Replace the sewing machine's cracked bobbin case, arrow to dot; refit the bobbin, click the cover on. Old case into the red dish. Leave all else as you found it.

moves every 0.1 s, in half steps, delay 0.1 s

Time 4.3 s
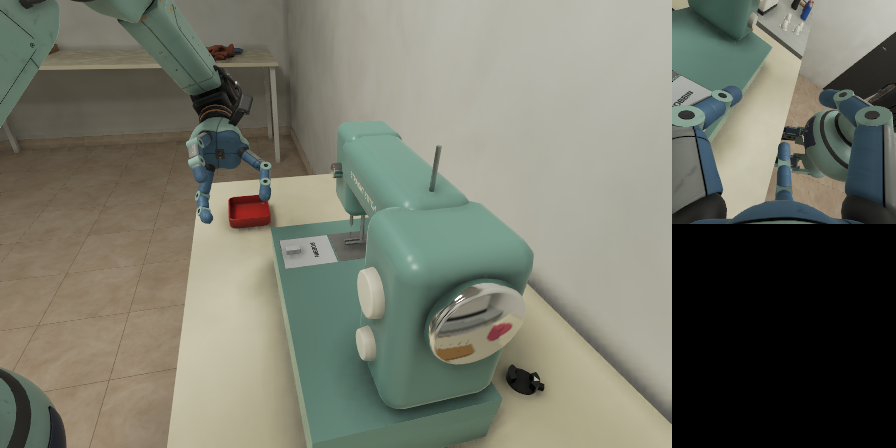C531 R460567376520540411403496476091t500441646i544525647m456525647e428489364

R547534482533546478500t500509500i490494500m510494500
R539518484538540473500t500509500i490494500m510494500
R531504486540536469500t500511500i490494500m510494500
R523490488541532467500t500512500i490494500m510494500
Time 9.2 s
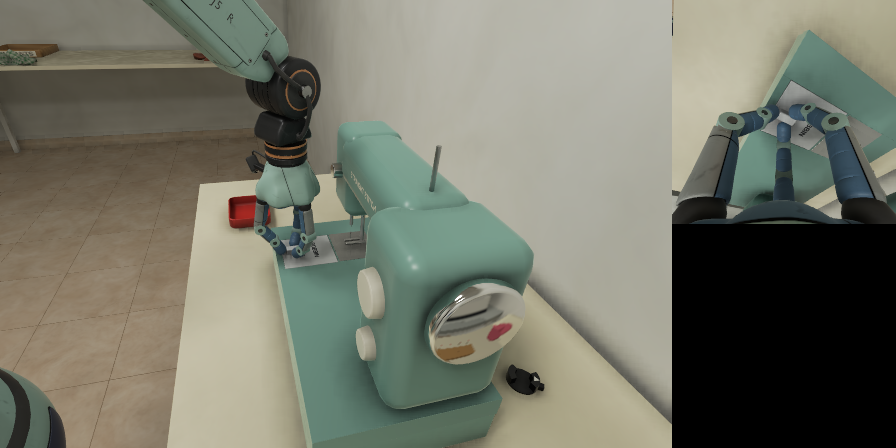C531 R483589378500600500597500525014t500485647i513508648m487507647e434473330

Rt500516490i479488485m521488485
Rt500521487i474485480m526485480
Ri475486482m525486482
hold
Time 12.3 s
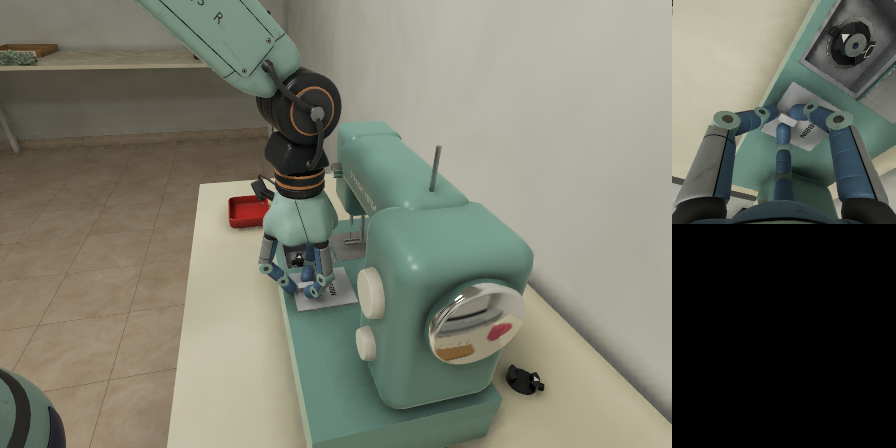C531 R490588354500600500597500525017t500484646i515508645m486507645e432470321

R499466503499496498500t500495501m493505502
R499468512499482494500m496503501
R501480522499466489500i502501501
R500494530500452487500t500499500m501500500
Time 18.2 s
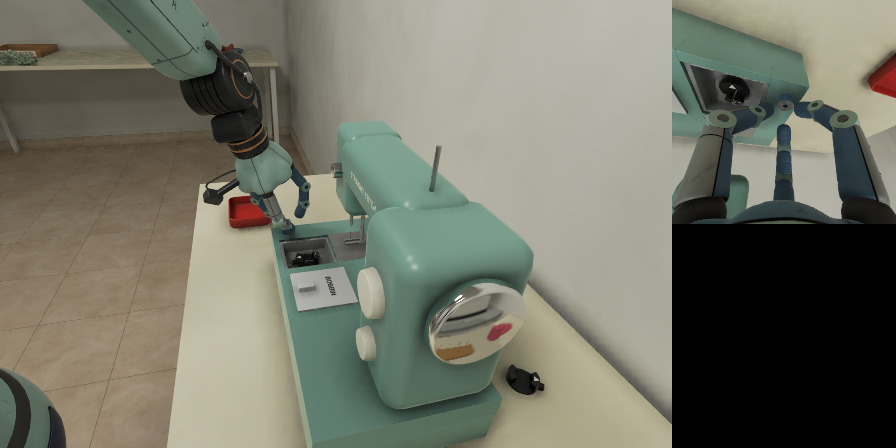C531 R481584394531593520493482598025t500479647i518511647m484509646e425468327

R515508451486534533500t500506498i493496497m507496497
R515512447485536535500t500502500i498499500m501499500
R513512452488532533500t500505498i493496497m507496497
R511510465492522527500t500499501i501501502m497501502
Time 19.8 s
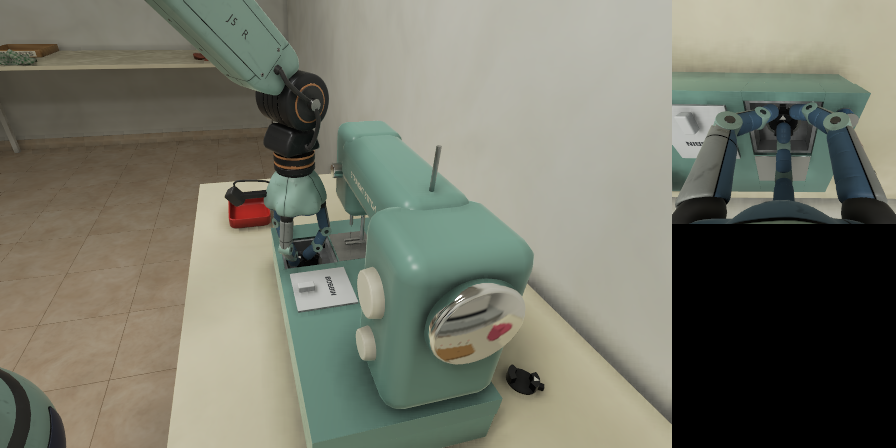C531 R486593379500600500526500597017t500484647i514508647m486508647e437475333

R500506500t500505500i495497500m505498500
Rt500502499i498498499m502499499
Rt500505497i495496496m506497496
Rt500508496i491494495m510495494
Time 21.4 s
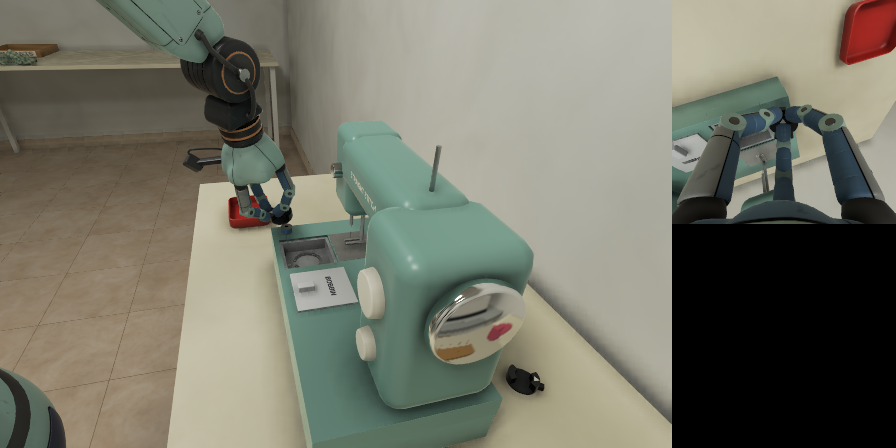C531 R471580394515594529547467582008t500489646i509505646m488506646e421466322

R493498606524538510500
R506512613510534515500
R498532607496536522500i490498495
R484548593487540527500
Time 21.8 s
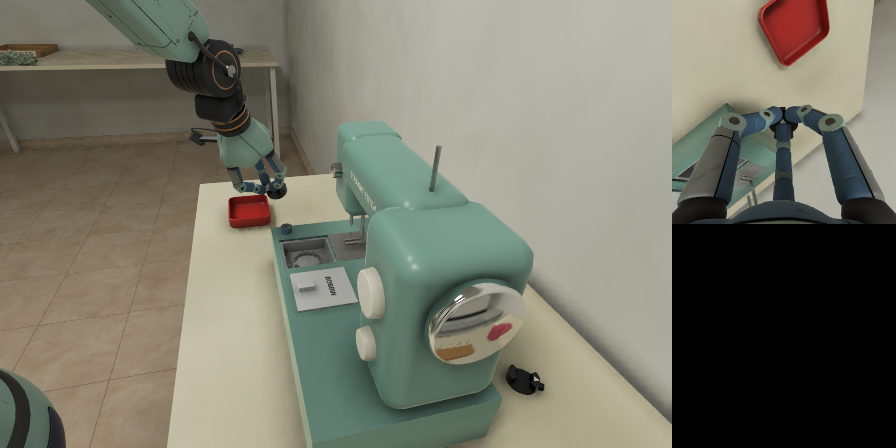C531 R468579417520589540570458558008t500489646i509505646m488506646e424469331

R465554575479540529500
R454552559477536528500
R454544545474532523500
R458536536472526520500
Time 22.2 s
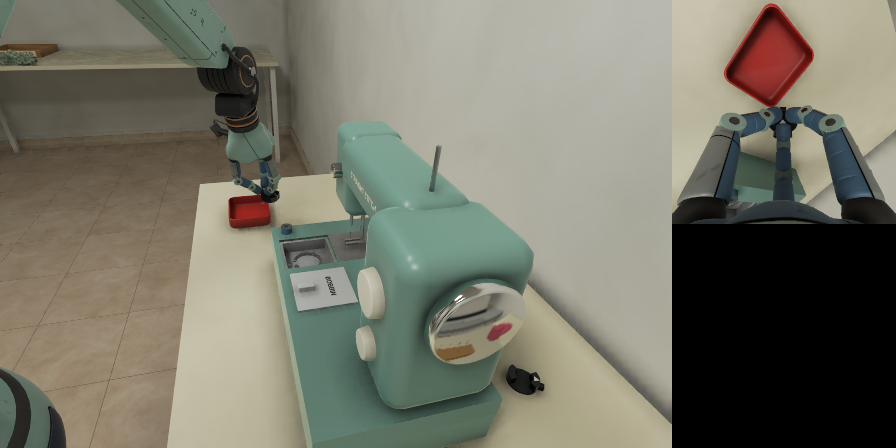C531 R461590433510597522590482539008t500489646i508506646m488506646e430481352

R467526527474518514500
R476518519480514509500
R488510511489508506500
hold
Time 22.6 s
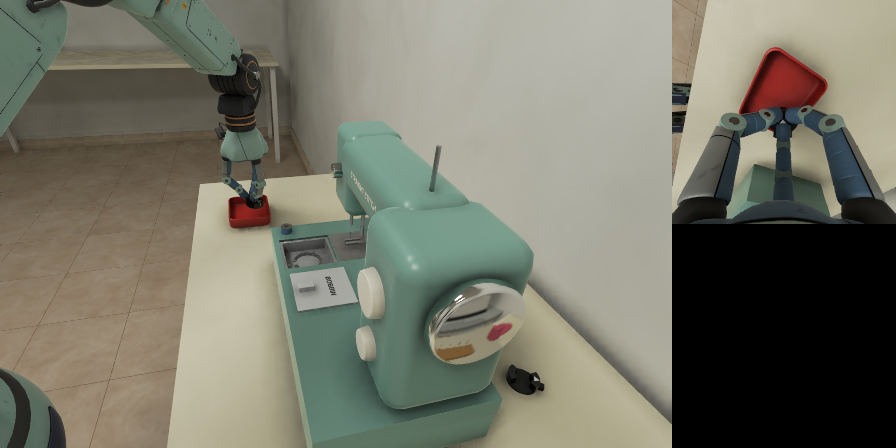C531 R453597439501600502597499526007t500489646i508506646m488506647e430491365

R500498500
hold
R500502500
R502508499t499506497i492497496m512493493
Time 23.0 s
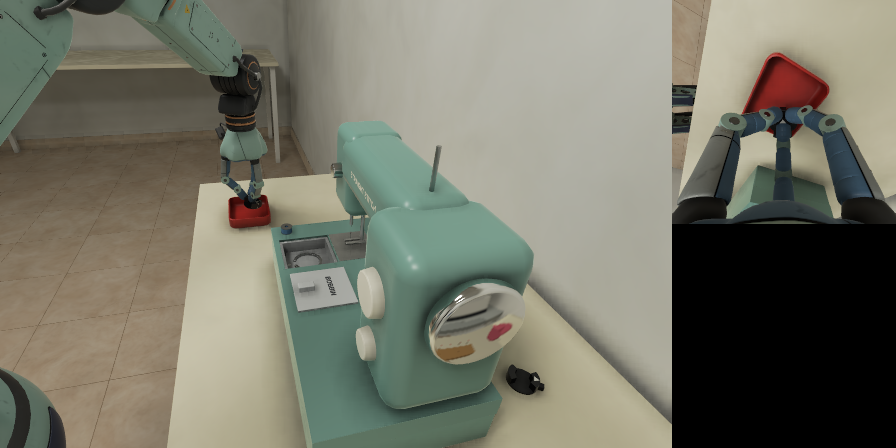C531 R453597439500600500597500525007t500489646i508506646m488506647e430492366

R502516499
R503524501
R502532499
R500530500
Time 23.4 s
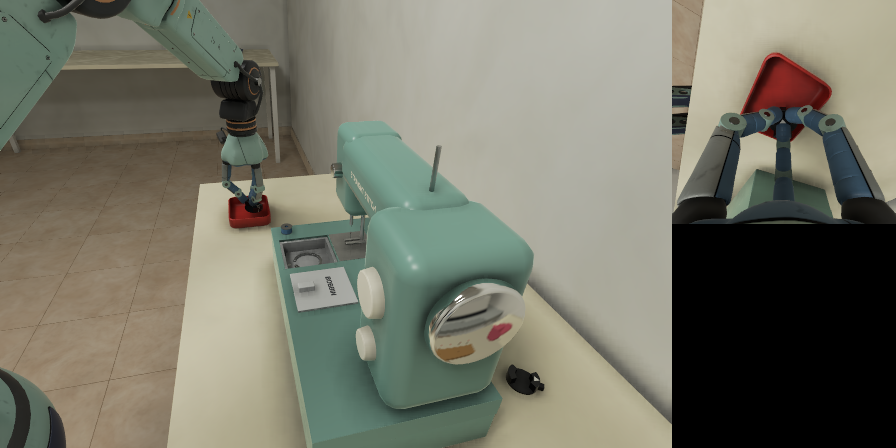C531 R453600439500600501597500525008t500489646i508506646m488506646e431493367

R500520500
R500512500
R500508500t499505498i494498497m510494494
Rt500502499i498499499m503498498
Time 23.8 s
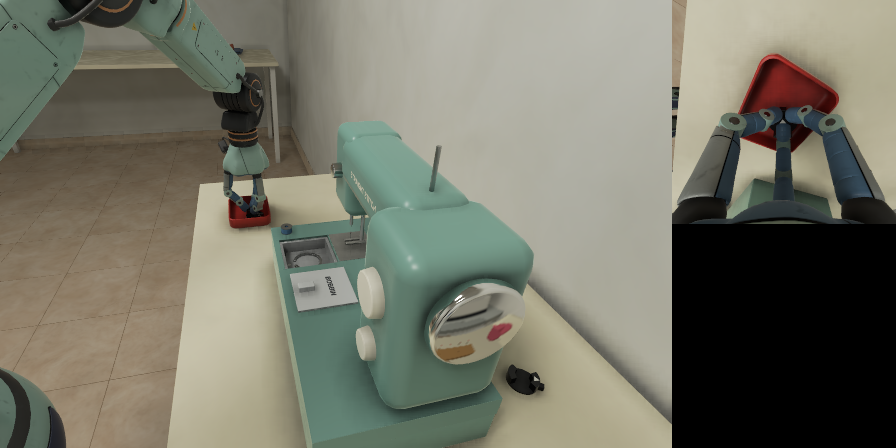C531 R453605439500600501597500525008t500489646i508506646m488506646e432495369

Rt500499500i501501500m499501500
Rt500497500i503502500m497502500
Rt500497500
Rm498501500
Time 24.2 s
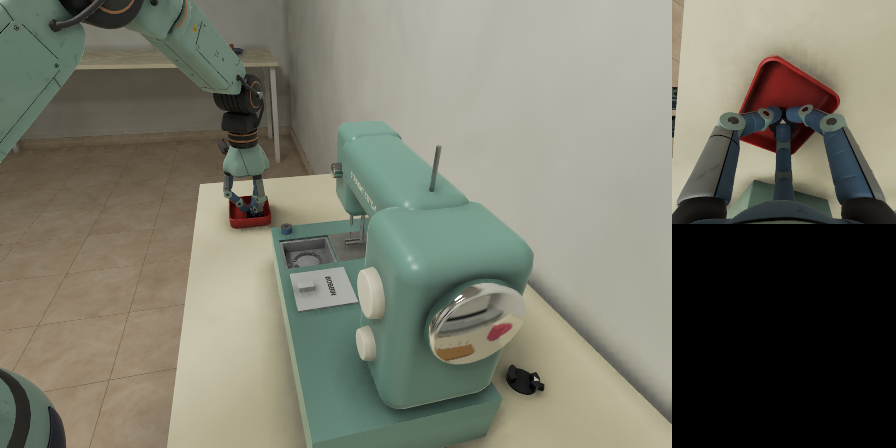C531 R453605439500600501597500525011t500487646i510506646m486507647e432496369

Rt500498500i503502500
Rt500498500m500501500
Ri503501501
Rt500498501
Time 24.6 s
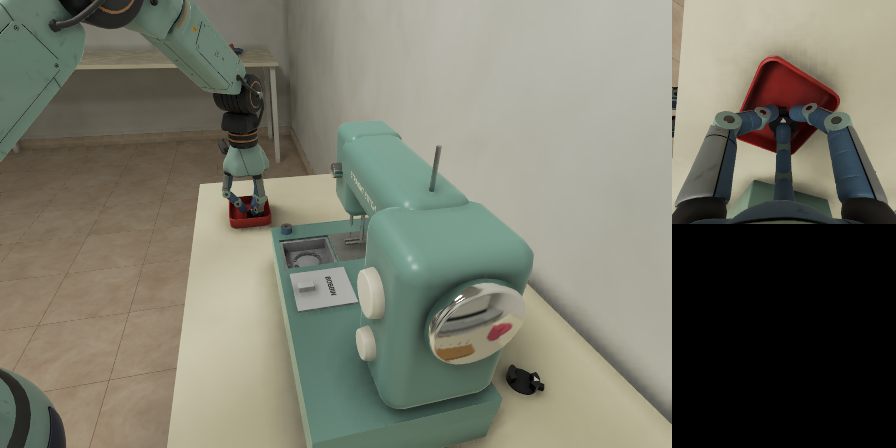C531 R453605439500600501597500525018t500484646i514509646m485508647e432496369

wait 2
R500496500
R500488500e498490501
R500476500e496476502
R500464500e496464502
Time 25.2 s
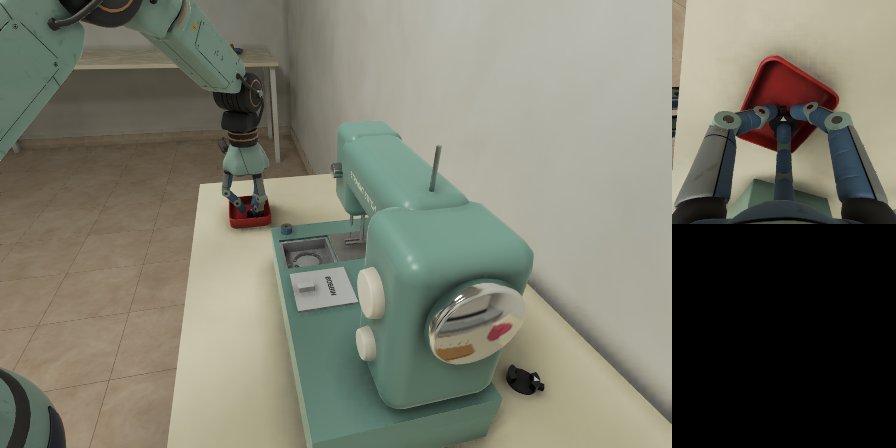C531 R453604439500600501597500525019t500482647i515509647m485509646e432495368

R500454500e497458499
R500450500e497456499
R502452499e498458501
R503456501e498458501
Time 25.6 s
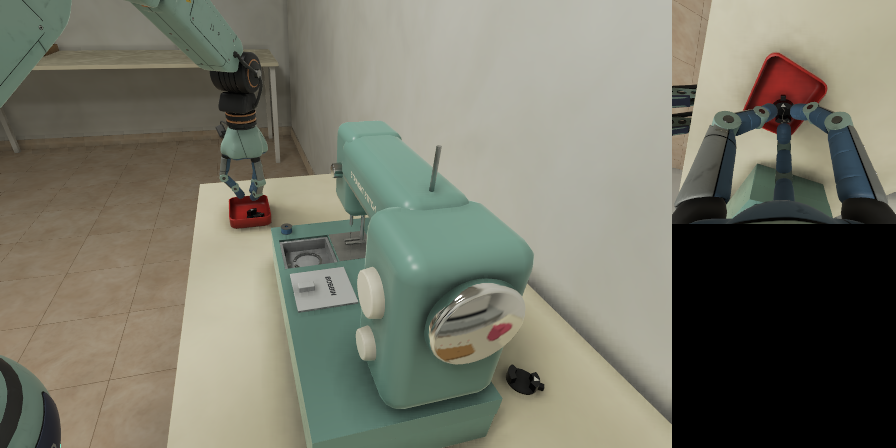C531 R453594439500600501597500525019t500482647i515509647m485509646e431486368

R503460501499500498500e499460503
R500458500e499458503
R500458500e499456503
R501458502e502456504
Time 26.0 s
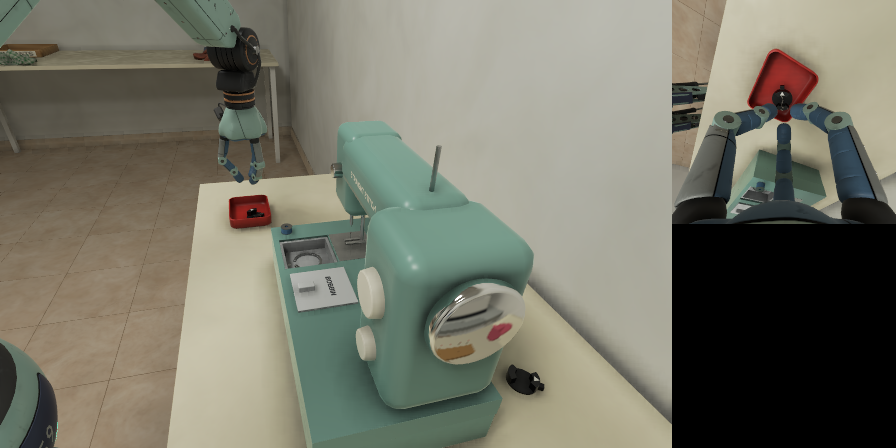C531 R454585439501600500597499525019t500482647i515509647m485509646e431476368

R503460501e502456504
R502462499e502454504
R500458500e500452504
R501458502e500452504
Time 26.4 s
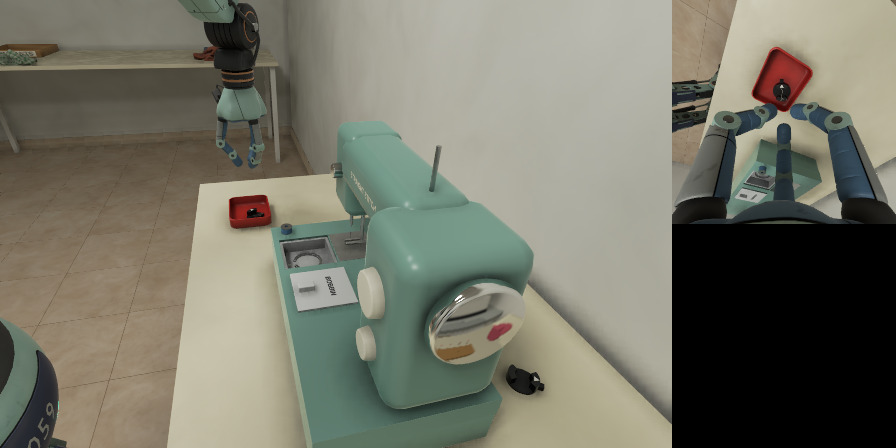C531 R454576439501600500597499525019t500482647i515509647m485509646e431466369

R501462502e501452506
R497470499e501454511
R496480497e502458512
R496496497499500503500e503478510
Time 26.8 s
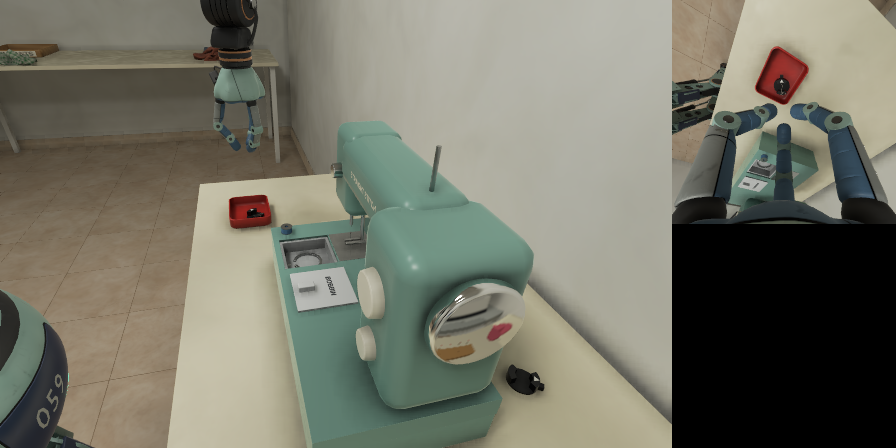C531 R454567440501600500597499525019t500482647i515509647m485509646e431456370

hold
R495502498
hold
hold
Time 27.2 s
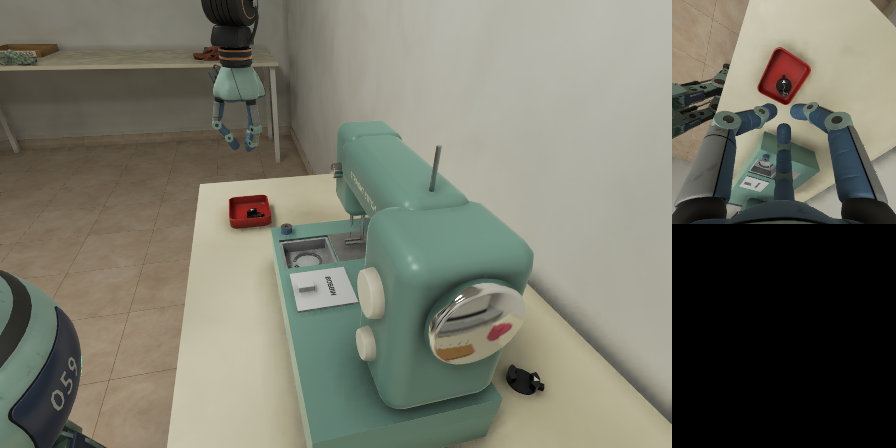C531 R453567439499600500597501525019t500482647i515509647m485509646e431453372

R524494498505508497500t500501500
R546492496512516496500
R562488492517522493500
R574486490522528490500
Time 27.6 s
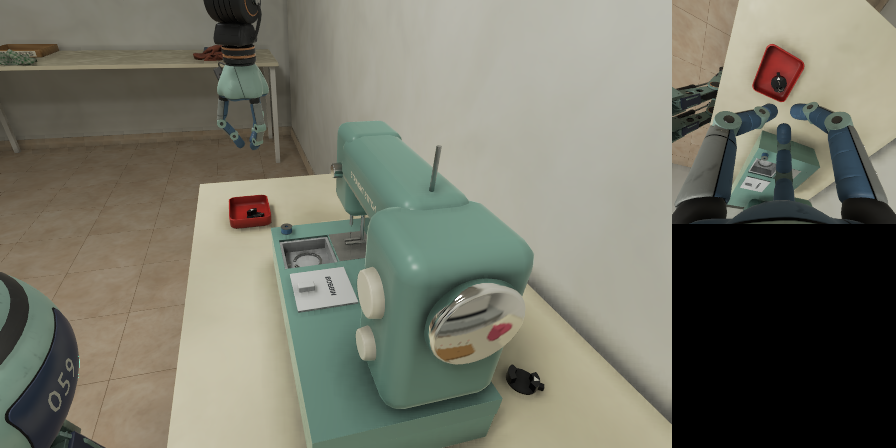C531 R458566439501600504598498519019t500483647i515509647m485509646e433452370

R595480490526536489500
R610478489527542488500
R616476488528544489500
R618474487528544489500
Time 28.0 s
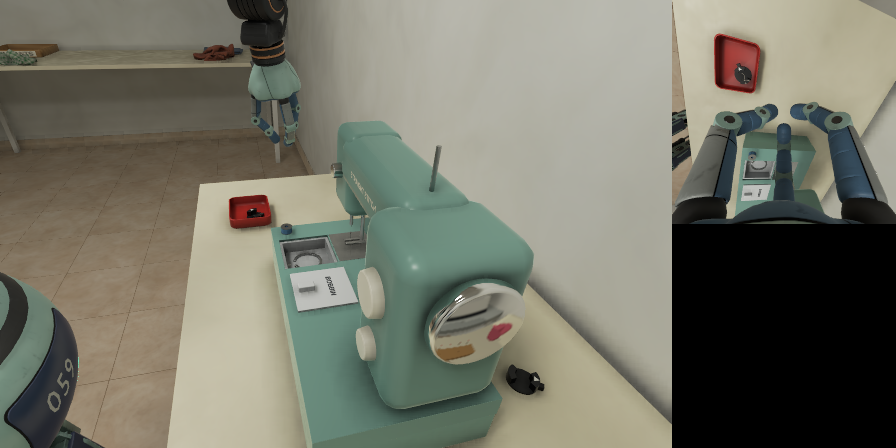C531 R478562437512597520599490492019t500483647i515509647m485509646e438449363

R620474486527546490500
R620476483528546492500
R620480479526546493500
R617482474523546497500
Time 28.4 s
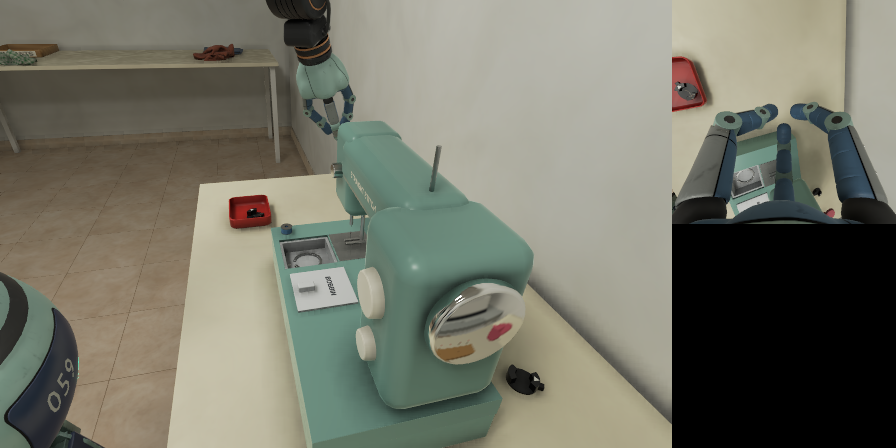C531 R504557435527590533590490457019t500483647i515509647m485509646e446448357

R616486467524548498500
R614492459522548499500
R611500450520548503500
R606508439519550506500
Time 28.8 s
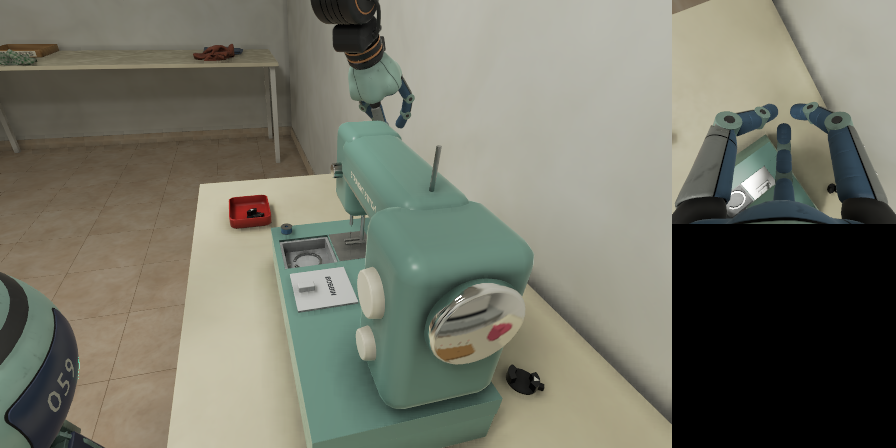C531 R530554428540584537568499427019t500483647i515509647m485509646e454452354

R596518426518550508500
R585524416517550511500
R571532408514550513500
R558540401510550515500
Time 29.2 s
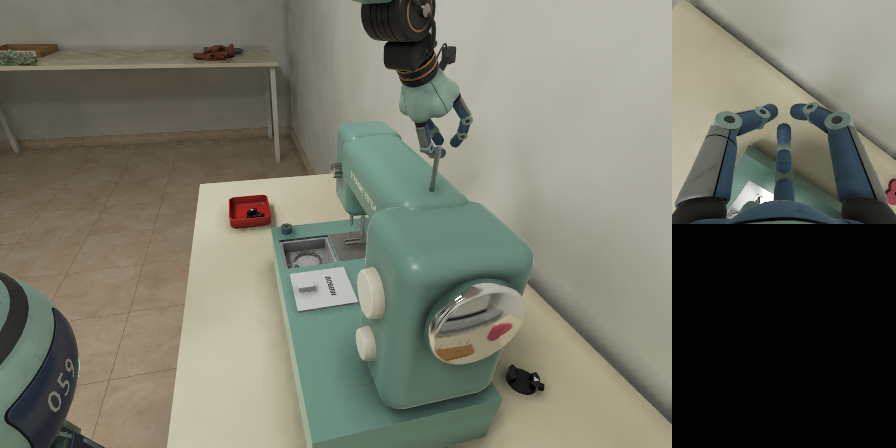C531 R551557412547583532536515408019t500483647i515509647m485509646e463458349

R546546396509550518500
R537548396509548520500
R532552394507546521500
R528554395503546523500
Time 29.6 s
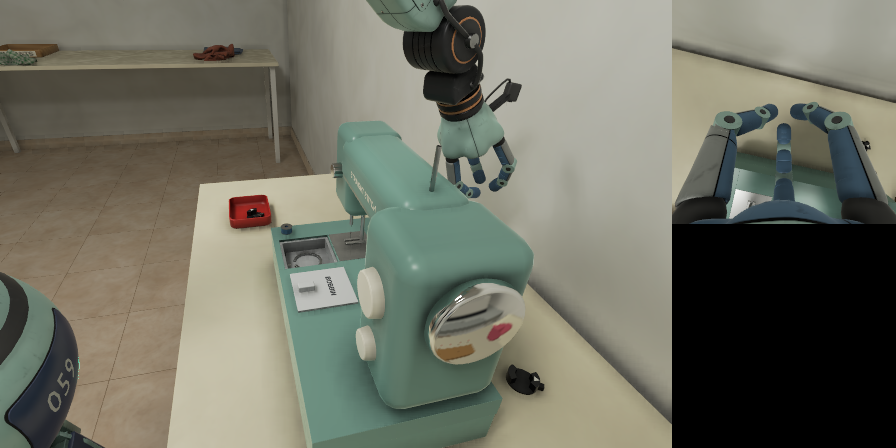C531 R562567390545587521497524403019t500483647i515509647m485509646e471463343

R523556395502548524500
R519558392502548526500
R519558392501546527500
R518556393501546527500
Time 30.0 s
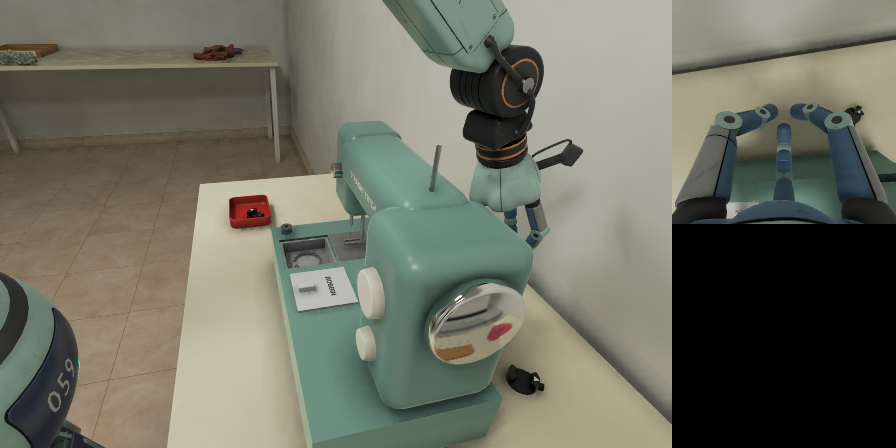C531 R567580366533594509459523412019t500483647i515509647m485509646e480471335

R514554399499544528500
R511550406499540528500
R509544418500536525500
R507536428500530521500
